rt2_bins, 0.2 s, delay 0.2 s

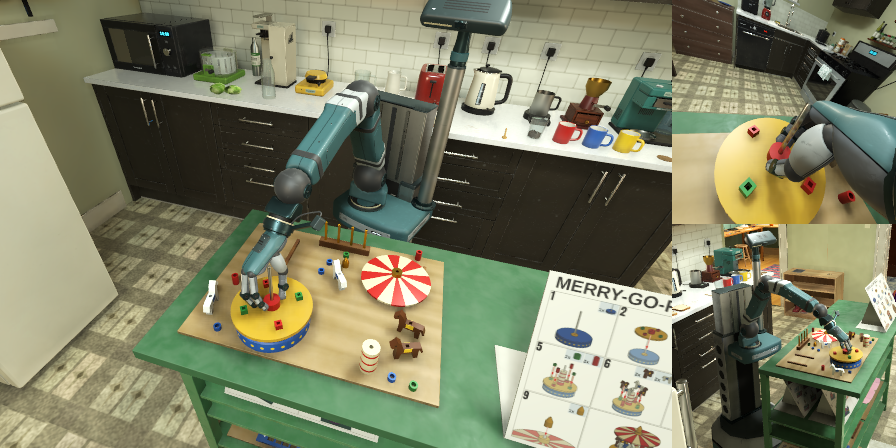R 688 142 980, 10 34 -93, 97 -26 1, 29, tips 15 23 124, 20 66 126, 4 68 126. Base. Camera 1016 508 1543, -67 -44 -60, -58 81 5

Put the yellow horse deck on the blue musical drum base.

0 128 128 128 128 128 128 116 128 126 128 129 131 128 128 130 128 128 128 128
